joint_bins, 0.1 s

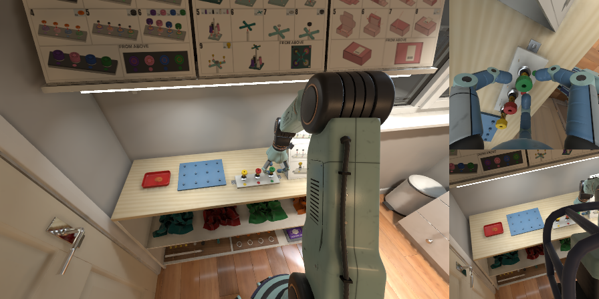R joints 31 28 102 6 44 168, 416 -255 68, 0 0 -100, -92 39 0, 44, tips 0 -30 134, 28 12 135, -24 18 135. Torso joints 288. Base. Head -25 42. Camera 48 175 666, 67 -31 -67, -42 -91 0

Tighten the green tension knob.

128 126 128 128 130 128 153 128 125 129 129 130 129 127 129 129 128 128 128 128 128 128
